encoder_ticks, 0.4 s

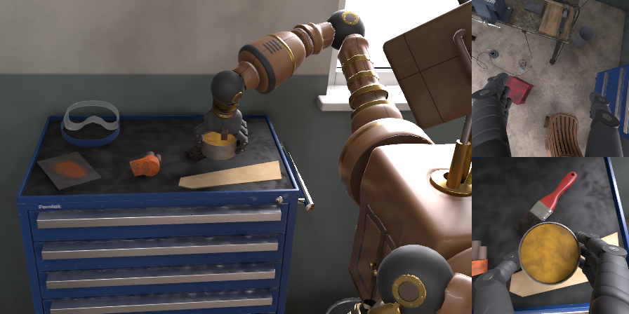R joints 0 125 124 -86 88 36, 399 -514 79, -1 -51 -86, -100 2 -1, 83, tips 0 -52 145, 23 45 147, 0 49 147, -23 45 147. L joints 29 116 135 107 -72 145, 414 368 167, 51 4 -86, 19 -98 7, 126, tips 0 76 145, 23 -74 147, 0 -74 147, -23 -74 147. Torso joints 618. Camera 550 768 744, -13 -87 -48, -99 12 5
2050,3468,3463,1064,3052,2452,83,0,-52,145,23,45,147,0,49,147,-23,45,147,2382,3373,3589,3260,1226,3693,126,0,76,145,23,-74,147,0,-74,147,-23,-74,147,618

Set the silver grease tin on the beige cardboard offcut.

2064,3437,3546,1107,3129,2654,68,0,-26,143,23,29,146,0,32,146,-23,34,146,2380,3377,3589,3262,1232,3693,126,0,76,145,23,-74,147,0,-74,147,-23,-74,147,618
